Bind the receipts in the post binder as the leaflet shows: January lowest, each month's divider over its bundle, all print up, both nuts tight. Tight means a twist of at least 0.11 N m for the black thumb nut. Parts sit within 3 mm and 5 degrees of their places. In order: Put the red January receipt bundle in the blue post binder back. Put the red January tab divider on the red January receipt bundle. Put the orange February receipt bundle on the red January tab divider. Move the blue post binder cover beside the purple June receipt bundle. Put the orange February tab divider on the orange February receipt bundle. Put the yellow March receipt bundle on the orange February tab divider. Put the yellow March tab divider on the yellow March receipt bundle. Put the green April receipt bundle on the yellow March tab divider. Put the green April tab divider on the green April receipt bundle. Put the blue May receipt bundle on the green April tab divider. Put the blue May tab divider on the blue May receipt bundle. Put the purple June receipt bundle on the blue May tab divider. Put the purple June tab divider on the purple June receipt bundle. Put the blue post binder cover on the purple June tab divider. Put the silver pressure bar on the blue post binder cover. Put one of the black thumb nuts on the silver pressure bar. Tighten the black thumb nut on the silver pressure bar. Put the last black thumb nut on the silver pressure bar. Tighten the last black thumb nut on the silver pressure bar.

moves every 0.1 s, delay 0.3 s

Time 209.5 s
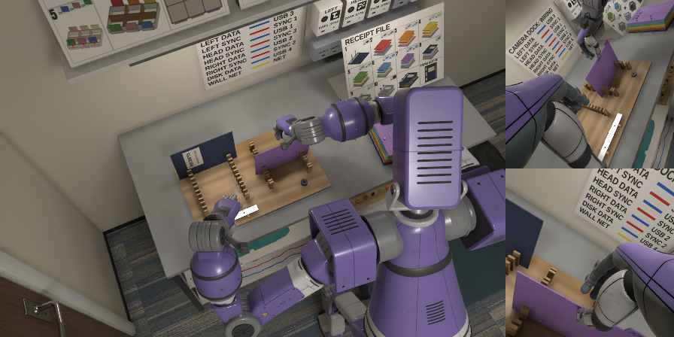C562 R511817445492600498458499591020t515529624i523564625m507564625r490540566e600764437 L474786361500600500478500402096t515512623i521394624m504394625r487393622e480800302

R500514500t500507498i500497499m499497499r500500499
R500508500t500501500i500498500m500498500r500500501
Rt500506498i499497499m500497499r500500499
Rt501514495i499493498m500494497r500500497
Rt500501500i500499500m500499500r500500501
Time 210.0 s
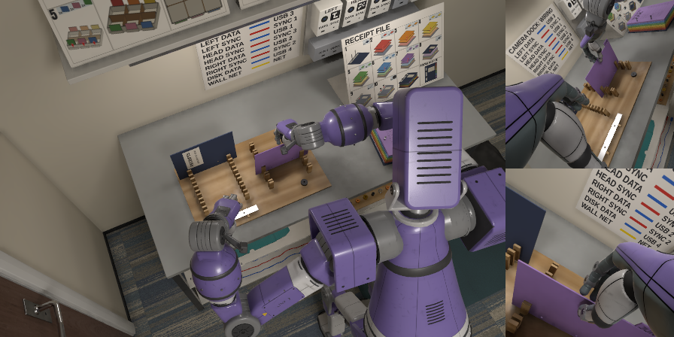C562 R511823445492600499458498591009t515536624i524560625m506560624r490540565e600771437 L474786361500600500478500402096t515512623i521394624m504394625r487393622e480800302

Rt501506498i500497499m500497499r500500499
Rt501511496i499494498m500494498r500500497
Rt501511496i499494498m500495498r500500497
Rm500495498r500500497
Rr500500497
R500495500
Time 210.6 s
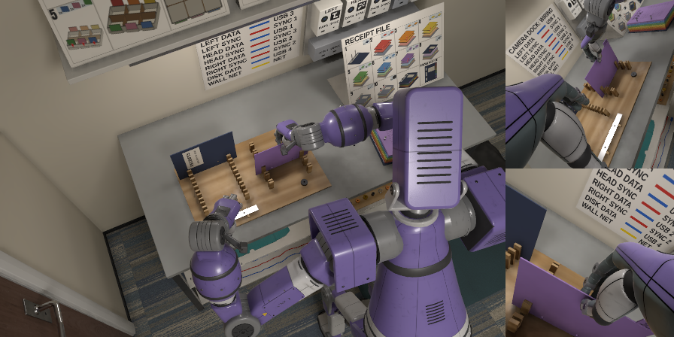C562 R511823445492600499458498591000t516542622i523556624m506556623r490540564e600771437 L474786361500600500478500402096t515512623i521394624m504394625r487393622e480800302

R500484500r500501497
R500471500t501508497r500501497
R500460500
R508460501498502500500m499496499r500501498
R527474503494507499500
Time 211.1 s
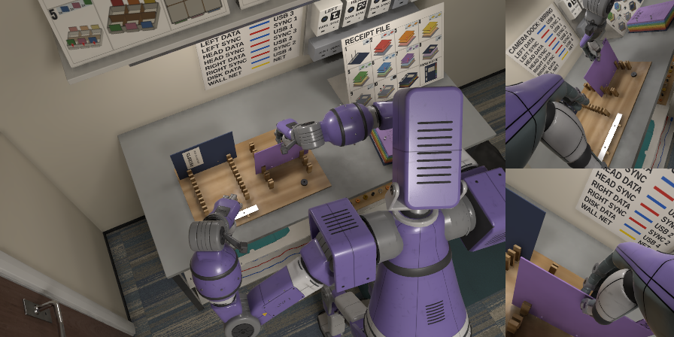C562 R511821445491600499458498591000t516543622i523555624m507556623r490540559e600769437 L474786361500600500478500402096t515512623i521394624m504394625r487393622e480800302

R545488505491511497500r500502499
R553498506488513496500
R554502506487514496500
R554504504487514497500
R556505503486515498500
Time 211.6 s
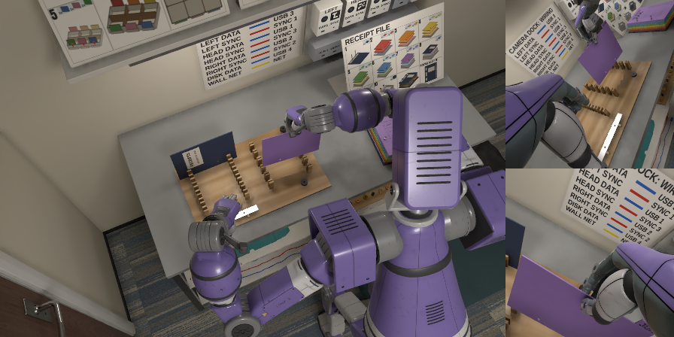C562 R521805446493599492467505594000t516542622i523555624m506555624r490542556e608761440 L474786361500600500478500402096t515512623i521394624m504394625r487393622e480800302

R555505502485515498500
R555506502485516499500
R555508501484517500500
R553509500484517501500
R550511500484516501500
